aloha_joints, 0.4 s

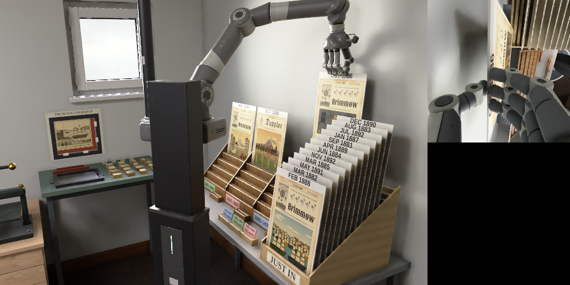R joints 15 38 -71 74 8 105 98, 405 -503 726, 11 -7 -99, -85 52 -13, 0, tips 0 -27 176, 30 -7 166, 0 -7 167, -30 -7 167. Torso joints 991. Base. Camera -1248 -909 820, 82 52 -23, 53 -85 -3
[0.263, 0.658, -1.246, 1.285, 0.133, 1.838, 1.704, 0.00, 0.000, -0.027, 0.176, 0.030, -0.007, 0.166, 0.000, -0.007, 0.167, -0.030, -0.007, 0.167, 0.991, 0.000, 0.000, 0.000]

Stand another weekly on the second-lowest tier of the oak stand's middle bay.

[-0.107, 0.544, -1.374, 1.566, 0.109, 1.670, 1.877, 0.00, 0.000, 0.000, 0.165, 0.030, -0.020, 0.157, 0.000, -0.020, 0.157, -0.030, -0.020, 0.157, 0.991, 0.000, 0.000, 0.000]
